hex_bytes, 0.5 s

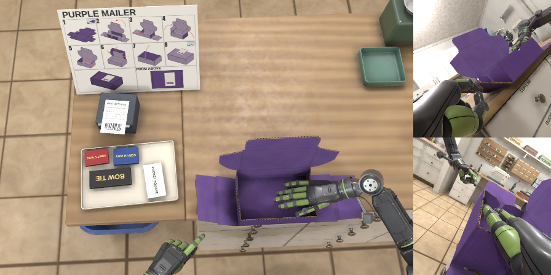R 305 1380 311, -38 91 -17, -93 -38 1, 29, tips 55 104 74, 27 144 97, 4 154 102, -17 142 101, -40 123 84. L -47 1380 191, 44 72 53, -46 69 -56, 0, tips 33 -78 95, 28 -110 121, 5 -40 64, -10 -37 59, -22 -38 55. Base. Camera 2286, 0 93 37, 100 0 0

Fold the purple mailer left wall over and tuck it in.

800800800800800800B138008008008008008008008008008008008007F47FA8176CB78886E7D683C844FFF800800800800800800800800800800800800800800800800800800
